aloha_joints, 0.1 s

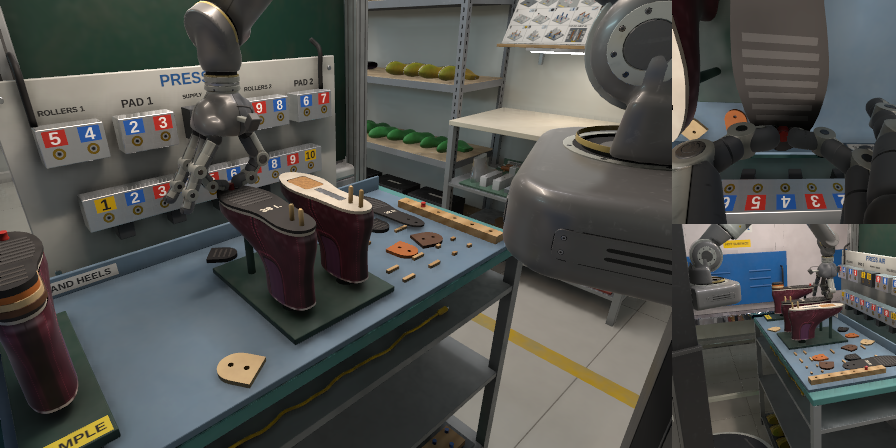R joints 18 45 23 90 -33 56 -75, 671 -8 200, 2 5 -100, 33 94 5, 6, tips 0 -17 156, 30 97 176, 0 13 158, -30 103 174. Torso joints 850. Base. Camera 108 547 479, 47 -78 -42, -86 -51 -2
[0.311, 0.785, 0.394, 1.570, -0.568, 0.970, -1.305, 0.04, 0.000, -0.017, 0.156, 0.030, 0.097, 0.176, 0.000, 0.013, 0.158, -0.030, 0.103, 0.174, 0.850, 0.000, 0.000, 0.000]

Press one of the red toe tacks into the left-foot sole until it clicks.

[0.311, 0.789, 0.393, 1.568, -0.567, 0.975, -1.308, 0.00, 0.000, -0.012, 0.154, 0.030, 0.097, 0.176, 0.000, 0.004, 0.154, -0.030, 0.105, 0.173, 0.849, 0.000, 0.000, 0.000]
